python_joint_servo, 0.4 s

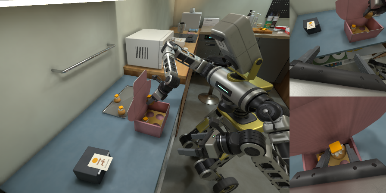R joints 120 24 -114 109 -98 92 124, 474 -149 129, 44 -41 -80, -69 -73 -1, 49. L joints 27 59 1 128 -93 77 -20, 428 220 175, 55 -59 -59, -81 -54 -22, 110. Torso joints 239. Base. Camera 674 509 651, -20 -79 -58, -97 26 -2
right.servo_j([2.097, 0.421, -1.985, 1.907, -1.718, 1.603, 2.160])
right.gripper.move(0.049)
left.servo_j([0.468, 1.024, 0.017, 2.225, -1.620, 1.345, -0.342])
left.gripper.move(0.110)
torso.move(0.239)
base.move(0.000, 0.000, 0.000)

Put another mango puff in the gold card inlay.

right.servo_j([2.078, 0.406, -1.998, 1.902, -1.734, 1.601, 2.172])
